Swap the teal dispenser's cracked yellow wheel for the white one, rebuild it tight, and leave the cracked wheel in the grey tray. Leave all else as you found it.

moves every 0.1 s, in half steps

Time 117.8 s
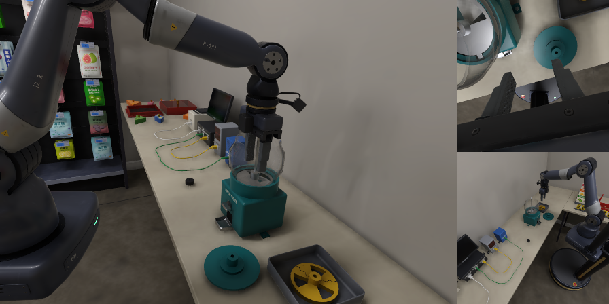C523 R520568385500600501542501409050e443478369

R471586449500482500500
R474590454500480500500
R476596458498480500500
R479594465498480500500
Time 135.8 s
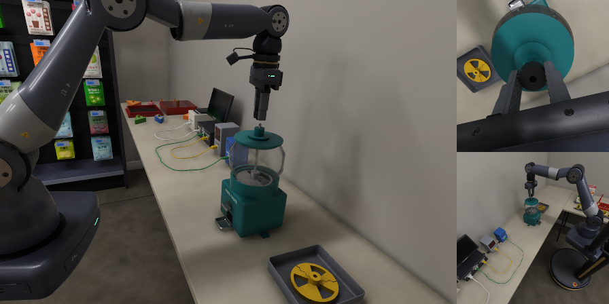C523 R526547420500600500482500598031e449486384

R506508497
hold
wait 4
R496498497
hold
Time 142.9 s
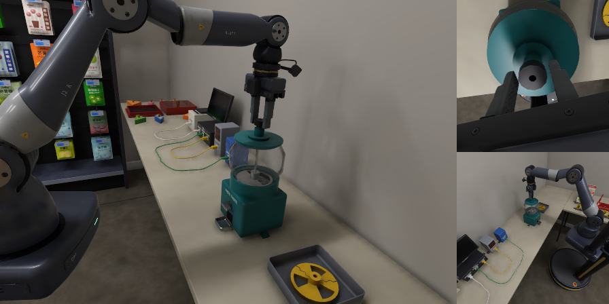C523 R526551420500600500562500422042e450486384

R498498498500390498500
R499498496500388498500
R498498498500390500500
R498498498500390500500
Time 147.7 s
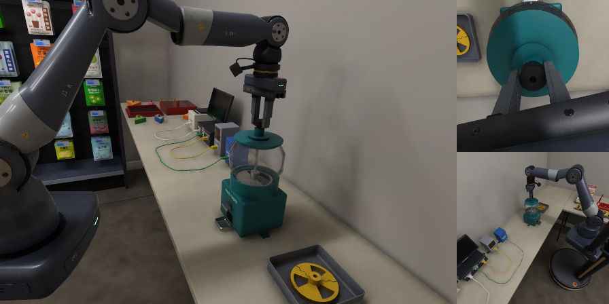C523 R526552420500600500438500579031e449486384

R496498497502454500511
R496498497502408500500
R498498498502390500500
R500498498500388498500
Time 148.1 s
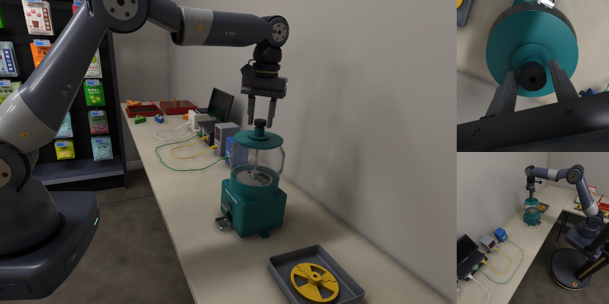C523 R526552420500600500403500525042e450486384

R498498498500390498500
R496498497500390500500
R498498498502390500500
R498498498502388500500
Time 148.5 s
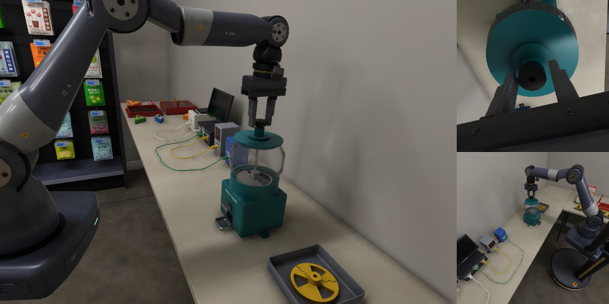C523 R526552420500600500416500445042e450486384

R498498498500390498500
R498498498500390498500
R498498498500390500500
R498498498500392500500
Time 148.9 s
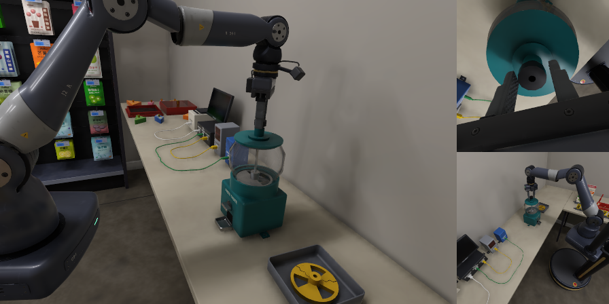C523 R526552420500600500484500401042e450486384

R498500498502390500500
R496498497502390500500
R498498498500390498500
R498498498500388498500
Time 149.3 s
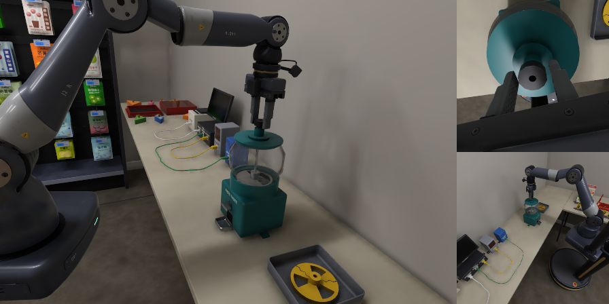C523 R526552420500600500562500422042e450486384

R498498498500388498500
R498498498500390500500
R496498497500388500500
R496500497502390498500
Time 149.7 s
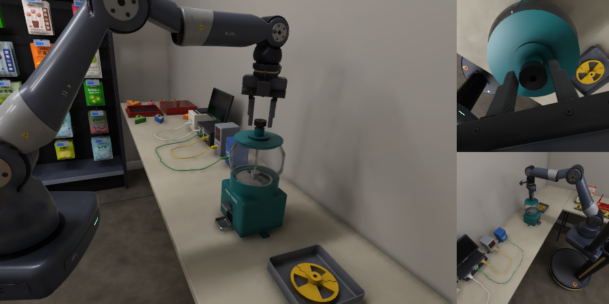C523 R526552420500600500600500494042e450487384

R498498498502390498500
R498496498500392498500
R498498498500390500500
R498498498500388500500
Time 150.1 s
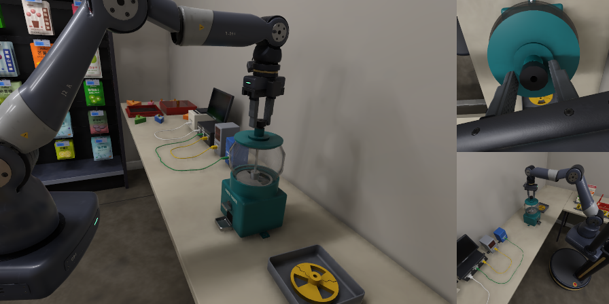C523 R526552420500600500572500569042e450486384

R498498498500390498500
R496498497500390498500
R496498497500390498500
R498498498502398500500
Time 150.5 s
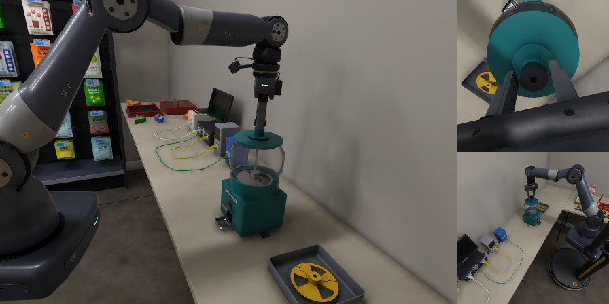C523 R526552420500600500498500600042e449486384

R498498498502436500500
R498500498500476500500
R498498498
hold
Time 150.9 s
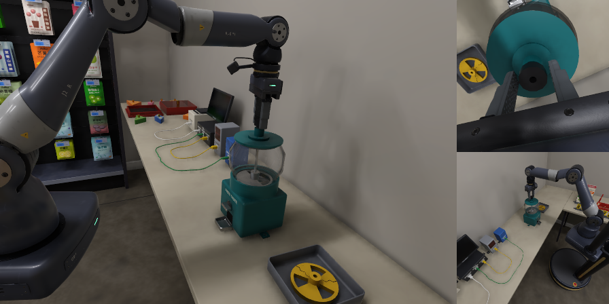C523 R526552420500600500479500598042e450487384

R498498498500508500484
R498500498500546500500
R498498498500588500500
R496498497500606500500
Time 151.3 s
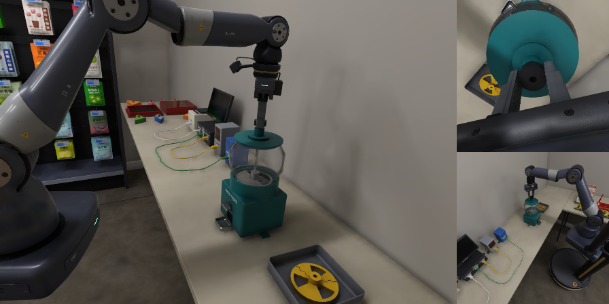C523 R526552420500600500523500597031e450487384

R497498495500610500500
R497498495500610500494
R497498495500610502500
R497498495500610502500
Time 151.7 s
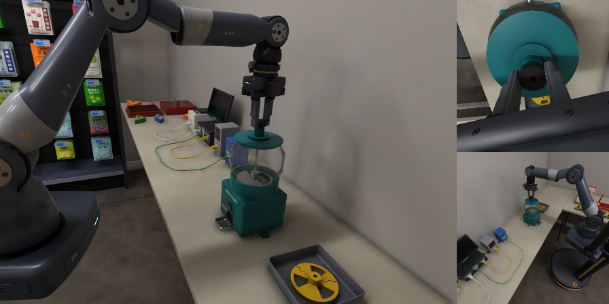C523 R526552420500600500587499549031e449486384

R497498495500610502500
R497498495500612502500
R497498495500612502500
R497498495500610502500
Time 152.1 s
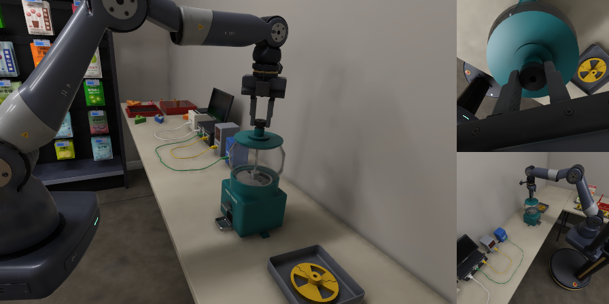C523 R526552420501600500595499468031e449486384

R497498495500610502500
R497498495499610504500
R497498495501610504500
R495498495502610502500
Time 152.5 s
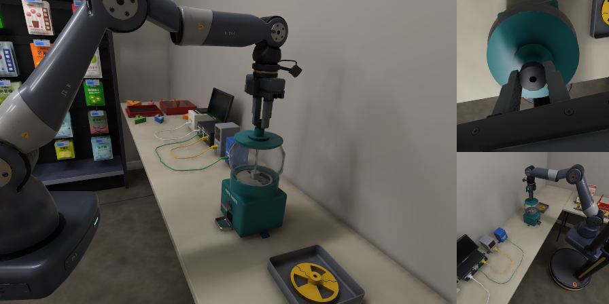C523 R526552420501600499540499409031e449486384

R494498497502612502500
R494498497502610502500
R494498497502610502500
R496498497502610502500
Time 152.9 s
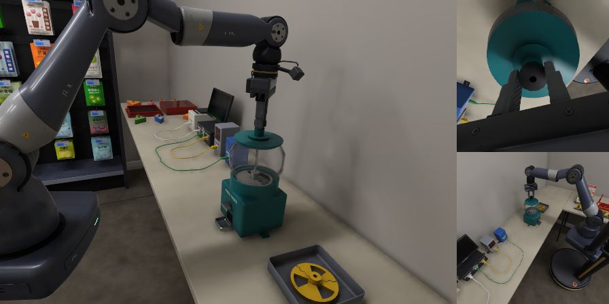C523 R526552420501600499460499408031e449486384

R496498497504610503500
R496498497504612503500
R496498497502612500500
R496498497502610500500
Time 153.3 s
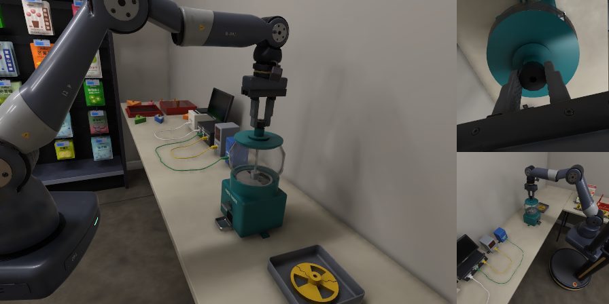C523 R526552420500600500405500468031e450487384

R496498497502612500500
R496498497500612500500
R496498497500612500500
R496498497500608500500
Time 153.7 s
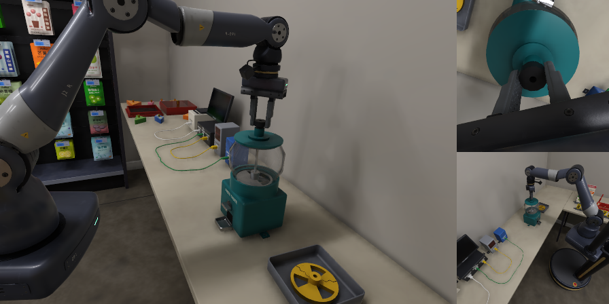C523 R526552420500600500413500549031e450486384

R496498497500602500500
R496498497500564500500
hold
R496498497500504500500
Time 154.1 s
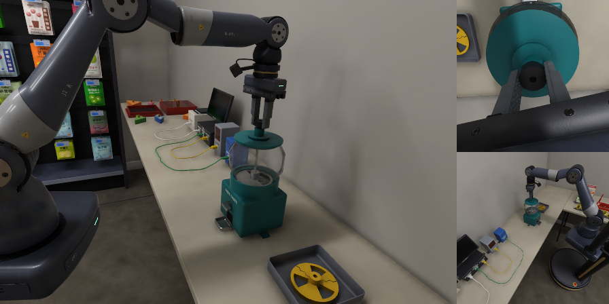C523 R526552420500600500438500579031e449486384

hold
hold
R496498497500452500511
R496498497500406500500
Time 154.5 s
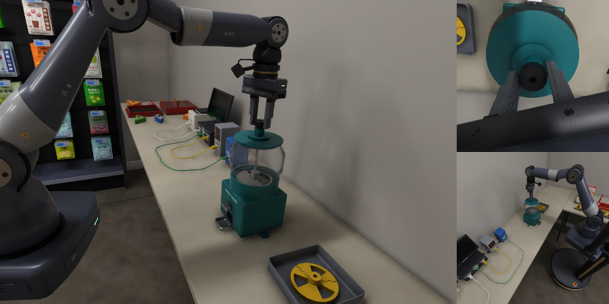C523 R526552420500600500422500562041e449486384

R498498498500390500500
R500498498500390500500
R498498498502390498500
R496498497502388498500
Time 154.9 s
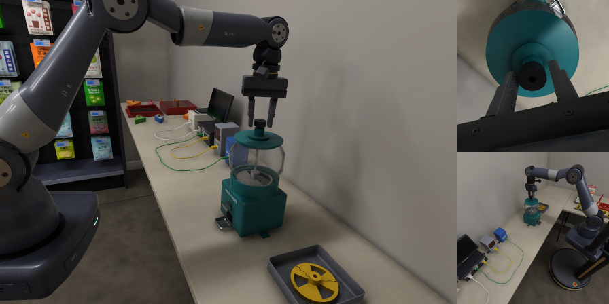C523 R526552420500600500401500484042e450486384

R498498498500390500500
R498498498500390500500
R498500498500390500500
R499498496500390498500
